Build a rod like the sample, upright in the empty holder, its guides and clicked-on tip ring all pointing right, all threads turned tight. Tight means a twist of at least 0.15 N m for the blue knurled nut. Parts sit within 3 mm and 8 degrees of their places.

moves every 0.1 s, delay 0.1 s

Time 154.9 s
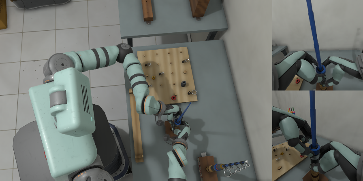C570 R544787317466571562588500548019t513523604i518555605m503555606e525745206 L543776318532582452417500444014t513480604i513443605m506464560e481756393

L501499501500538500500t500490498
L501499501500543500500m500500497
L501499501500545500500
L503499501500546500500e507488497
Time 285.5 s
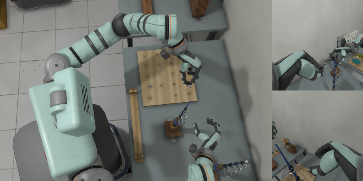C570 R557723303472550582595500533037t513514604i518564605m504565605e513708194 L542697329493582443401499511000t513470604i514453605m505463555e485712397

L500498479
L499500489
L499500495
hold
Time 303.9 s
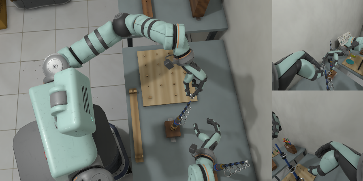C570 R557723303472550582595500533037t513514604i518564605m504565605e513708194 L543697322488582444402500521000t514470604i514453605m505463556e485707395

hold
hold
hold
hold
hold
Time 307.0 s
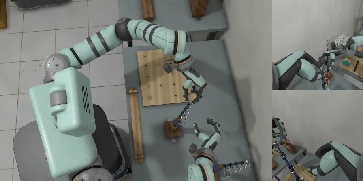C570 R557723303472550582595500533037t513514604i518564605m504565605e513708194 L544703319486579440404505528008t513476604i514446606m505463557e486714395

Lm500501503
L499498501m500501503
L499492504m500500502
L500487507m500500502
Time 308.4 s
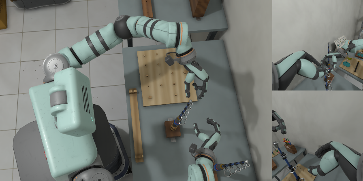C570 R557723303472550582595500533037t513514604i518564605m504565605e513708194 L544697322486579440404505528014t541464601i512417604m504457588e486710395

Lt505449462i508465479m500415499
Lt490463471i508482486m502444481
Lt493483485i505495496m501486491
Lt494497498i500508508m500504502
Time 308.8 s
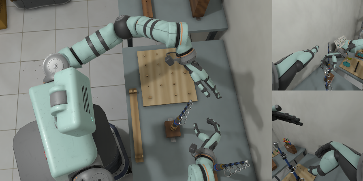C570 R557723303472550582595500533037t513514604i518564605m504565605e513708194 L544697322486579440404505528024t550415563i521381583m503375590e486710395

Lt498511507i493534522m500540516
Lt490523511i492560523m500573497
Lt481535508i495565513m502577471
Lt473537499i499549502m502550456
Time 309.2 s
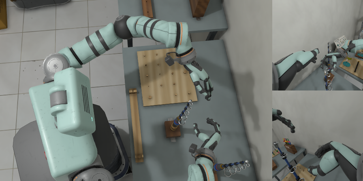C570 R557723303472550582595500533037t513514604i518564605m504565605e513708194 L544697322486579440404505528000t540433573i514432608m503446596e486710395

Lm502518467
Lt488517497
Li500505499m500501495
Lt498503498i500503499
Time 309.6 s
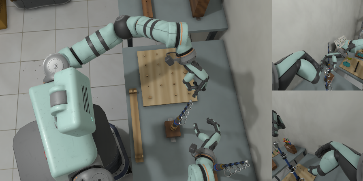C570 R557723303472550582595500533037t513514604i518564605m504565605e513708194 L544697322486579440404505528000t520461570i514457606m505464563e486710395

L498498500503499497500t499502498i500502499e502501497
L497497498507497494500t498501498i500501500
L495497497509496492500i500501500
L495497497511495490500i500502500
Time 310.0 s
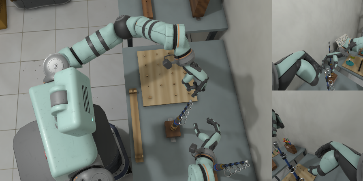C570 R557723303472550582595500533037t513514604i518564605m504565605e513708194 L544697321492584446404508526000t519462568i514459605m505463562e486709394

L495497497512495489500i500501500
L495497497511495490500
L496497497511494490500
L496497496512494489500
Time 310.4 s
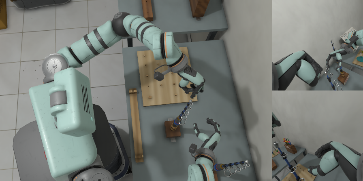C570 R557723303472550582595500533037t513514604i518564605m504565605e513708194 L543696320512592463404520520000t518462568i514460605m505463562e484703394

L496498496512495490500
L496498497511495490500
L496499497509496491500
L496500498507497494500
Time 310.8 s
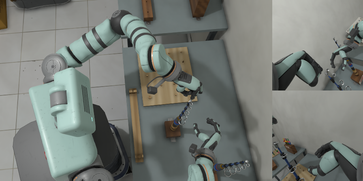C570 R557723303472550582595500533037t513514604i518564605m504565605e513708194 L543696319528594481406531517000t518462568i514460605m505463562e484698392

L497501499504498497500
L498503500
L498502500
L498500500
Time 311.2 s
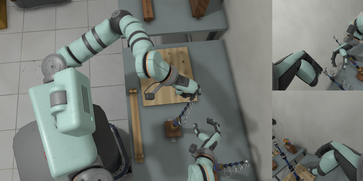C570 R557723303472550582595500533037t513514604i518564605m504565605e513708194 L543698318530594485407533517000t518462568i514460605m505463562e484697392

hold
hold
L499502501
L500506500
L500507500
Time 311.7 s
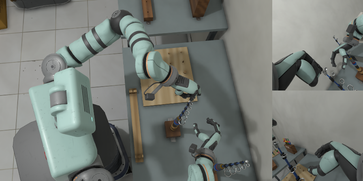C570 R557723303472550582595500533037t513514604i518564605m504565605e513708194 L543699318530594485407533517000t518462568i514460605m505463562e484698392

L499506500
L500508500
L501510500
L501507500
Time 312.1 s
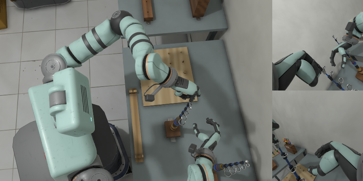C570 R557722303472550582595500533037t513514604i518564605m504565605e514708194 L543700318531594484407533516000t518462568i514460605m505463562e484699392

L501504501
L501502501
L499500501
L498497500
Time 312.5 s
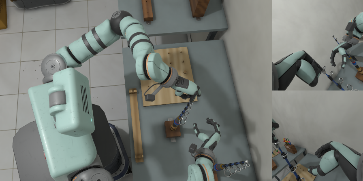C570 R557723303472550582595500533037t513514604i518564605m504565605e514708194 L543700318530594484407533517000t518462568i514460605m505463562e484699392

L497494500
L497490501
L498487501
L498491501
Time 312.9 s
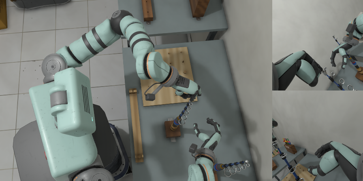C570 R557723303472550582595500533037t513514604i518564605m504565605e513708194 L543697318530594485407533517000t518463568i514460605m505463562e484697391

L498496500
hold
hold
hold
Lt499500506i499493502
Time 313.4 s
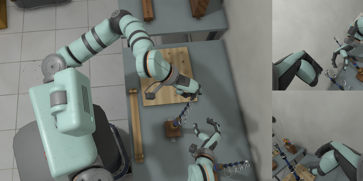C570 R557723303472550582595500533037t513514604i518564605m504565605e513708194 L543696318530594485407533517000t518463568i514460605m505463562e484696391

Lt498507523i498477504
Lt496526536i497461502
Lt495546530i499459498
Lt496542516i500470496
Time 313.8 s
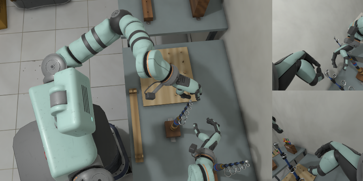C570 R557723303472550582595500533037t513514604i518564605m504565605e513708194 L543696318530594485407533517024t514482602i512428608m505463562e484696391

Lt499527502
Lt500512498
hold
hold
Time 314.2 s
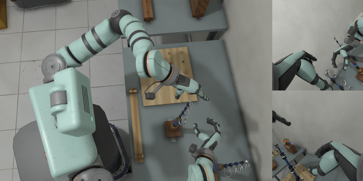C570 R557723303472550582595500533037t513514604i518564605m504565605e513708194 L543696318530594485407533517059t513510604i512413604m505463562e484696391

L499500502497501502500t500497501i500503501
L500502503493503505500t500491501i500509501
L500503504491505508500t500489501i500512501
L500503504489505510500t499488500i500511500
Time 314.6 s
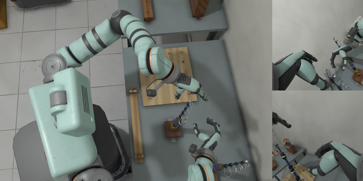C570 R557723303472550582595500533037t513514604i518564605m504565605e513708194 L543697319523594475406528518048t513503605i513421606m505463562e484699393

L501503503488505510500t499489500i500510500e504519504
L501502503488505510500t500488500i500510500
L500503503488506511500t500487500i500511500
L500503503488506510500t500489500i500510500
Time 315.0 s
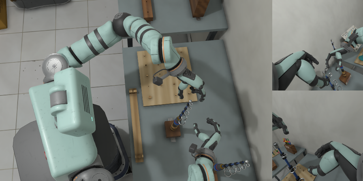C570 R557723303472550582595500533037t513514604i518564605m504565605e513708194 L544699319508591459404517521031t513491605i513432606m505463562e485704394

L501503503488505510500t500490500i500512500
L500503503489505510500t500492500i500507500
L500504502491504508500t500491500i500507500
L500505500493503506500t500499499i500505499
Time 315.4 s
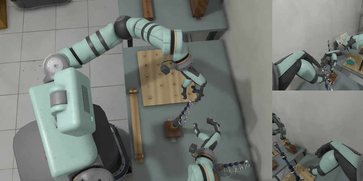C570 R557723303472550582595500533037t513514604i518564605m504565605e513708194 L544701320489581443404506527013t513479605i513443606m505463562e486712395

L498506498496502503500t501496499i501509498m500500498
L497507497t500497500i500502500m500500501
L497504498t500497500i500503500m501500500
Lt500496499i500503499m500500498
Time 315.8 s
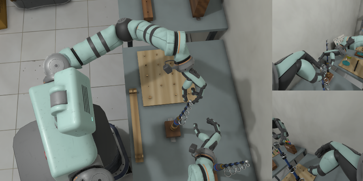C570 R557723303472550582595500533037t513514604i518564605m504565605e513708194 L544704318486579440404505529007t513475604i513448605m505464562e486715395

Lt500501500i500499500m500500501
Lt500499500i500502500m500500501
Lt500498501i500502501m500500502
hold
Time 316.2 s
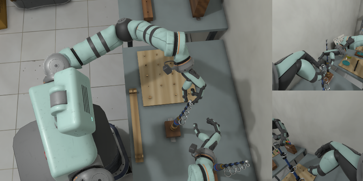C570 R557723303472550582595500533037t513514604i518564605m504565605e513708194 L544704318486579440404505529004t513474604i513451605m505464562e486715395

Lt500496500
Lt500498499i501502499
Lt500494498i501506498m500500498
Lm500500497
hold
Lm500500497
Lm500500497
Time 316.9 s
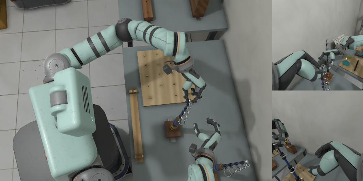C570 R557723303472550582595500533037t513514604i518564605m504565605e513708194 L544704318486579440404505529000t513471604i514453605m505463558e486715395

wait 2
L498498500m500500498
L498497500
L499496501
L499496501
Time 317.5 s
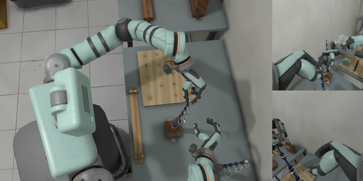C570 R557723303472550582595500533037t513514604i518564605m504565605e513708194 L544703318486579440404505528000t512471604i514453605m505463556e487714395

hold
hold
L497498501500497500500
L497498501500495500500
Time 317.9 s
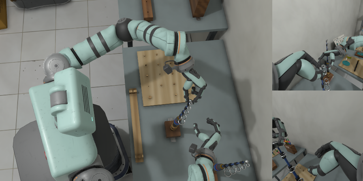C570 R557723303472550582595500533037t513514604i518564605m504565605e513708194 L544703318487579440404505527000t512471604i514453605m505463556e486714395

L498498501500494500500
L498498500500495500500
L498500501500497500500t502495499
L498501501t502496499i501503499
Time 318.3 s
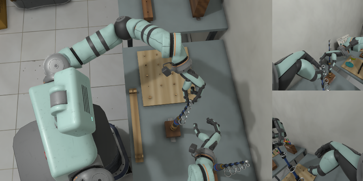C570 R557723303472550582595500533037t513514604i518564605m504565605e513708194 L544703318491579439402504520000t512471604i514453605m505463556e486713396

Lt500499500i500501500
L498499501t500501500i500499500
Lt499502500
Lt500502500i500498500
Lt500503500i500497500
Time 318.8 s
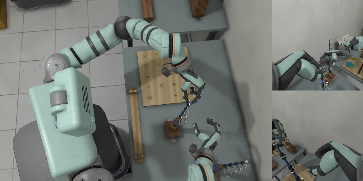C570 R557723303472550582595500533037t513514604i518564605m504565605e513708194 L543704318491579439402504520002t513473604i514452605m505463556e485713396

Lt500505500i499493500m500500501
Lt500504500i499493500m500501503
hold
Lm500501503
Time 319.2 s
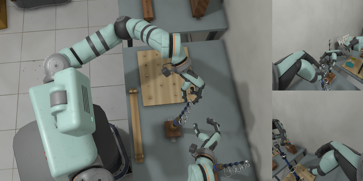C570 R557723303472550582595500533037t513514604i518564605m504565605e513708194 L543704318491579439402504520010t512477604i513446605m506464558e485713396

Lm500500503
Lm500500502
Lm500500502
hold
Lm500499501
R497498500t500497500i500503500m500502500 L499498502t500503500i500497500m500499501
R491498496t500492500i500509500m500508500 L500495512t500508500i500491500
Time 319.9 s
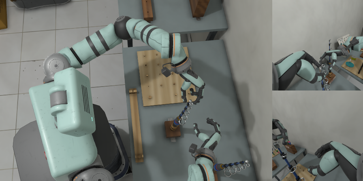C570 R557723303472550582595500533038t513514604i518565605m504565605e513708194 L544704318491579439402504520011t512478604i513444605m506464562e485713396

R483497491t500491500m500508500 L500492524t500514500i500486500
R473495485 L494487536t500515500i500486500
R466494481t500497500 L485483544
R463494479 L476481544t500506500i500495500
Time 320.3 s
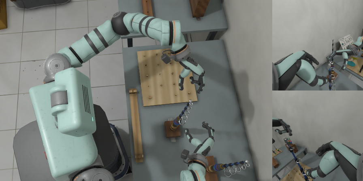C570 R547721296472550582595500532054t513506604i518573606m504573605e502702187 L541699333491579439402505520034t512492604i513429605m506463562e480712404

R464495480 L471481540e479497524
R472496484 L475484531
R482496489 L482489521
R491498494 L491495511
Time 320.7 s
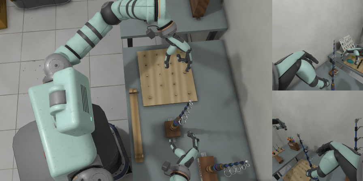C570 R535720289472550582595500532054t513506604i518573605m504573605e486696183 L531692346492579439402505519037t512495604i513427606m506463562e471711413

hold
hold
hold
L498498500
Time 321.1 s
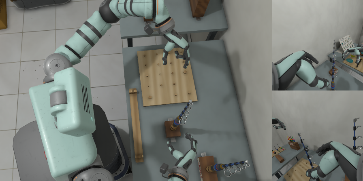C570 R535720288472550582595500533054t513506604i518573605m504573605e485696182 L531693347491579439402504520037t512495604i513427606m506463562e471710414

hold
R498498500 L498498500
hold
hold
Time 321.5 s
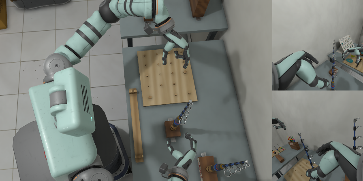C570 R535720288472550582595500533054t513506604i518573605m504573605e485696182 L530692347491579439402504520037t512495604i513427606m506463562e471710413

hold
R498498500
hold
hold
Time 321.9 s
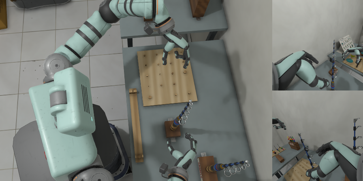C570 R534720288472550582595500533054t513506604i518573605m504573605e485696182 L530692347491579439402504520037t512495604i513427606m506463562e471710413

hold
hold
hold
hold
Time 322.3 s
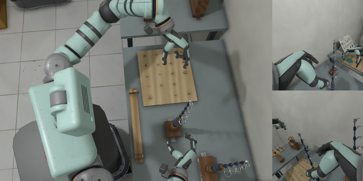C570 R534720288472550582595500533054t513506604i518573605m504573605e485696182 L530692347491579439402504520037t512495604i513427606m506463562e471710413

done
